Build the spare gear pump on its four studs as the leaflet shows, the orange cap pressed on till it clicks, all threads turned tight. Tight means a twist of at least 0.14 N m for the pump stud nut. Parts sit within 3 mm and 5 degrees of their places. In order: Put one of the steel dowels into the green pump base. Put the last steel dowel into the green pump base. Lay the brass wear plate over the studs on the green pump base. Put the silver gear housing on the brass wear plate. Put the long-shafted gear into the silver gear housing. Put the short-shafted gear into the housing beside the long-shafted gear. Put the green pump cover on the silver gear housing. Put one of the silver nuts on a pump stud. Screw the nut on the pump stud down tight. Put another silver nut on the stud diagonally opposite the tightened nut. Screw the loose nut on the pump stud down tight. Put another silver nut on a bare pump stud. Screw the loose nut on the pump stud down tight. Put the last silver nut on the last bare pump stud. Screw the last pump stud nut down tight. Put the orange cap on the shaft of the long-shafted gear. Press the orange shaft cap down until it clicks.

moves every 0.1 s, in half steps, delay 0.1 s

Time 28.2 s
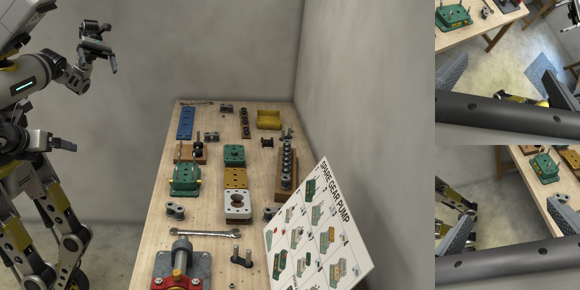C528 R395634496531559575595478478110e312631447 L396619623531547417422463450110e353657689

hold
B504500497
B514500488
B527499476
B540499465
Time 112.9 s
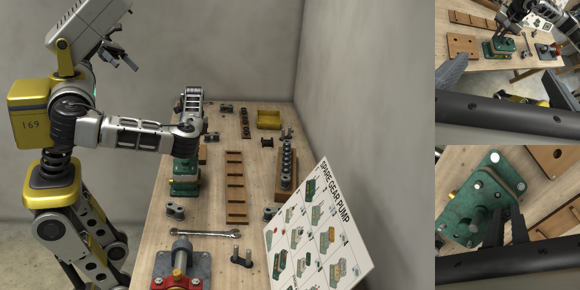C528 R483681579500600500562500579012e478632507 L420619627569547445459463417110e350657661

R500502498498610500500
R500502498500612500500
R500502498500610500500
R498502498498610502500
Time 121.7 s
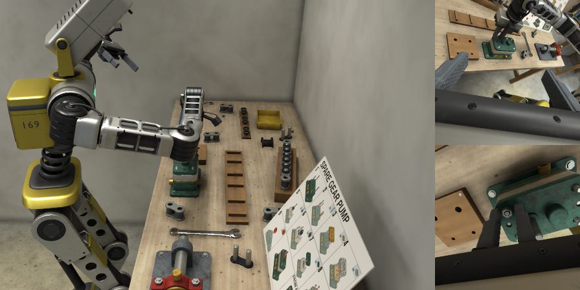C528 R483682579500600500496500400022e478634508 L420619626569547445459463417110e350657661

R500500500502384500500
R500498500500384500500
R500500500500384500500
R500500500500382500500
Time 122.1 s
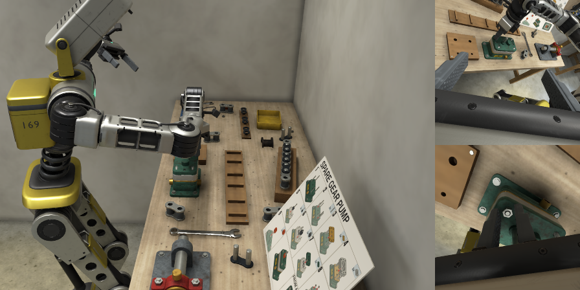C528 R483682579500600500574500433022e478631507 L420619626569547445459463417110e350657661

R500500498502382500500
R500500500502384500500
R500500500500384500500
R500500500500384500500
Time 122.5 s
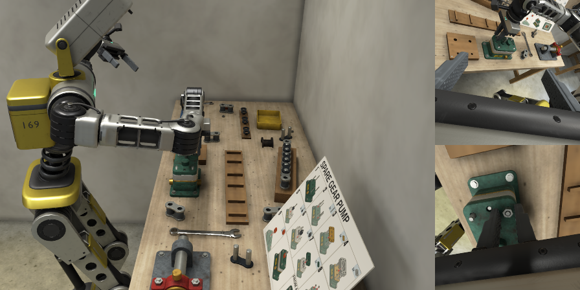C528 R483682579500600500599500514022e479628507 L420619626569547445459463417110e350657661

R500500500500384500500
R500500500502384500500
R500500502502384500500
R500500500500384500500
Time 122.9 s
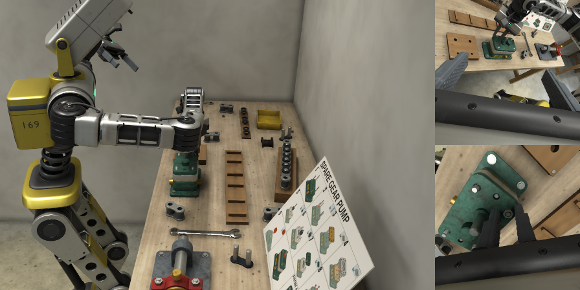C528 R483682579500600500553500585022e479626507 L420619626569547445459463417110e350657661

R500500500500384500500
R500500500500384500500
R500500500500384500500
R500500500500392500500
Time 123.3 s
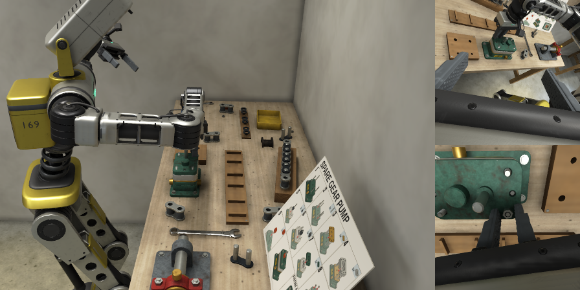C528 R483682579500600500469500595022e479625507 L420619626569547445459463417110e350657661

R500500500500432500500
R500500500500474500478
hold
R500500500500510500500
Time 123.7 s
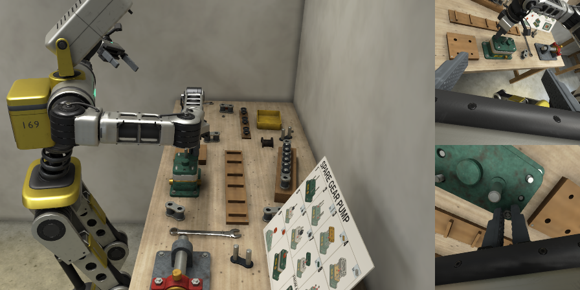C528 R483682579500600500433500574012e479624507 L420619626569547445459463417110e350657661

R500500500500550500500
R500500500500592500500
R500500500500612500500
R500500500500616500500e498516498
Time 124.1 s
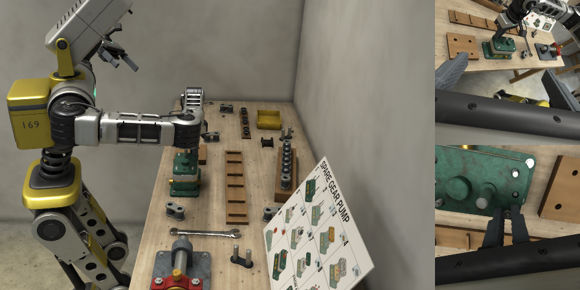C528 R483682579500600500474500597012e479624507 L420619626569547445459463417110e350657661

R500500500500616500500
R500500500500616500500
R500500498500616500500
R500500498500616500500
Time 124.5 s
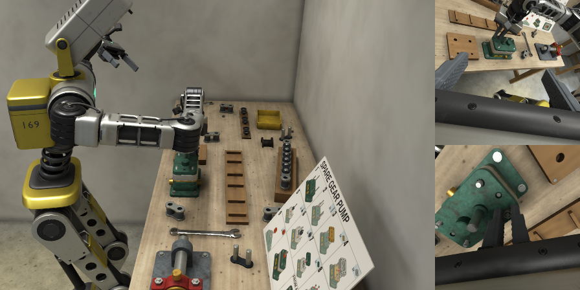C528 R483682579500600500557500582012e479627507 L420619627569547445459463417110e350657661

R500500498498616500500
R500500498498616500500
R500500498500616500500
R498500498500616502500
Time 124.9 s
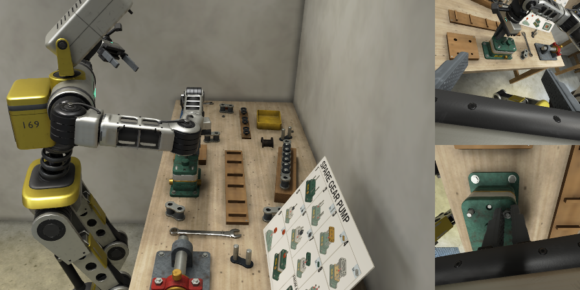C528 R483682579500600500600500509012e479629507 L420619627569547445459463417110e350657661

R498500498498618502500
R498500498498618502500
R498500498500616502500
R498500498500616500500
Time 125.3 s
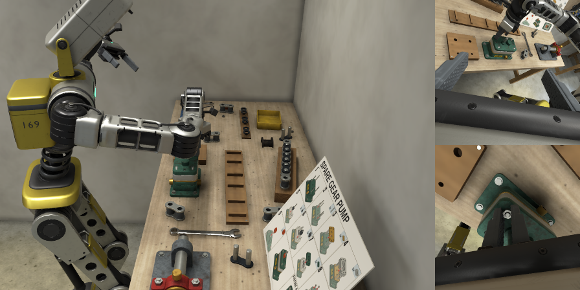C528 R483682579500600500571500429012e478631507 L420619627569547445459463417110e350657661

R498500498498616502500
R498500498498616502500
R498500500500616502500
R496500500500616500500
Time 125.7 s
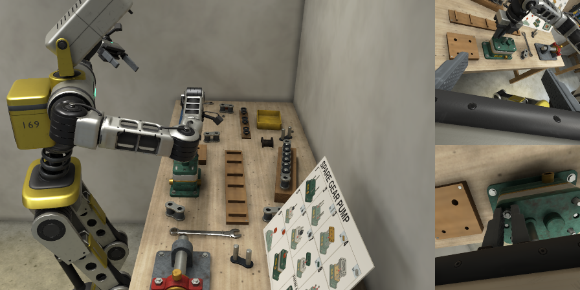C528 R484682579500600500492500400012e478633507 L420619627569547445459463417110e350657661

R498500500500616502500
R498500500500616502500
R498500500500616502500e494522505
R498500500500608502500
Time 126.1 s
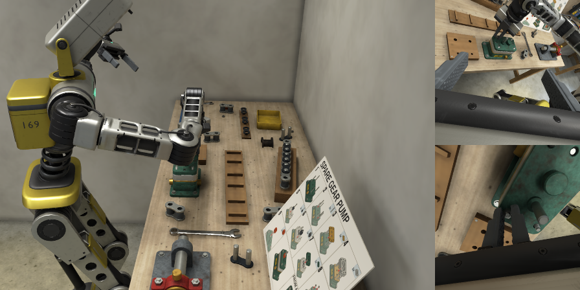C528 R483682579500600500418500442012e477637507 L420619626569547445459463417110e350657661

R498500500500568502500
hold
hold
hold
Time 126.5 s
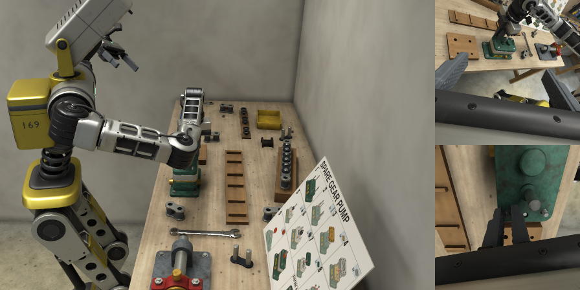C528 R483682579500600500402500480012e476640508 L420619626569547445459463417110e350657661

hold
R498500502500500502510
R498500502500492502500
R498500502500452500500
R498500502500408500500
R498500500500388500500
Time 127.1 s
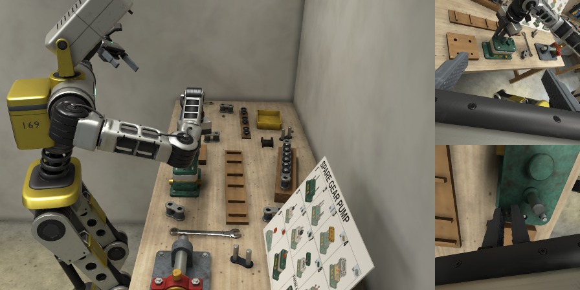C528 R483682579500600500410500457020e476639508 L420619626569547445459463417110e350657661

R500500498500384500500
R502498500500384500500
R502498500500384500500
R500500500500384500500
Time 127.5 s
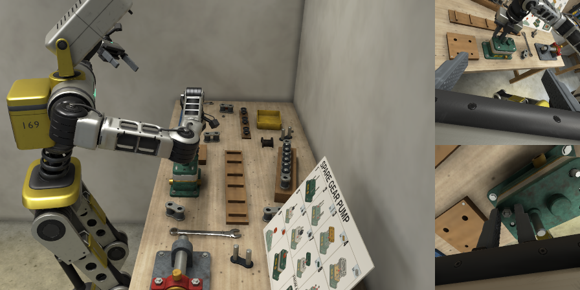C528 R483682579500600500475500403022e477635507 L420619626569547445459463417110e350657661

R500500500500384500500
R500500500500384500500
R500500500500384500500
R500500500502384500500
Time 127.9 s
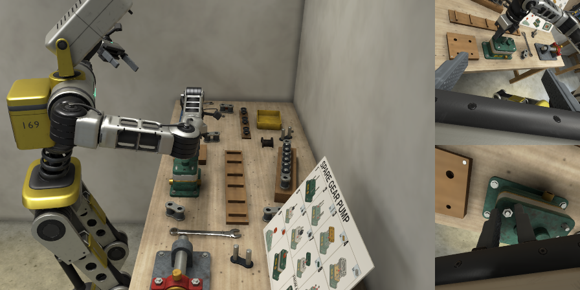C528 R483682579500600500558500418022e478632507 L420619626569547445459463417110e350657661

R502500500502384500500
R500500498500384500500
R500500500500384500500
R500500500500382500500
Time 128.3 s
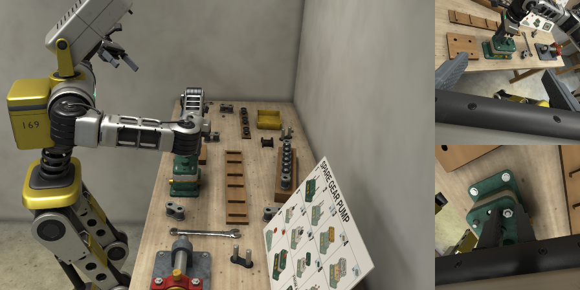C528 R483682579500600500600500492022e479629507 L420619626569547445459463417110e350657661

R500500500500382500500
R500500500500384500500
R500500500502384500500
R500500500502384500500
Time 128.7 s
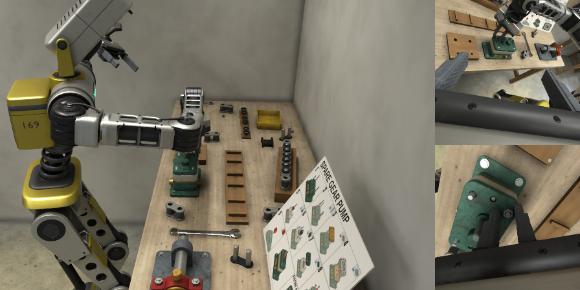C528 R483682579500600500570500571022e479627507 L420619626569547445459463417110e350657661

R500500500500384500500
R500500500500384500500
R500500502500384500500
R500500500500384500500
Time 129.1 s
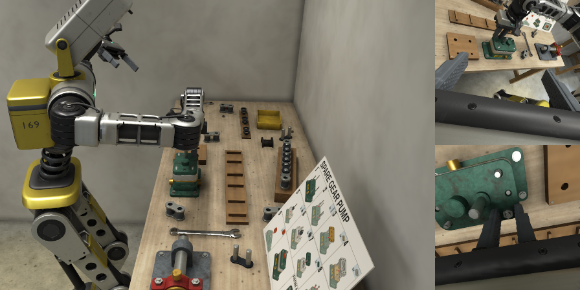C528 R483682579500600500491500600022e479625507 L420619627569547445459463417110e350657661

R500500500500392500500
R500500500500432500500
R500500500500474500478
R500500500500496500500
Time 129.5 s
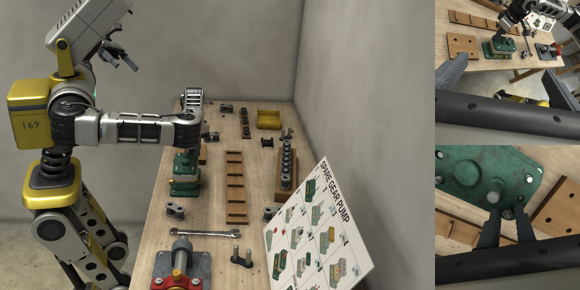C528 R483682579500600500434500575022e479624507 L420619626569547445459463417110e350657661

R500500500500510500500
R500500500500550500500
R500500500500592500500
R500500500500612500500
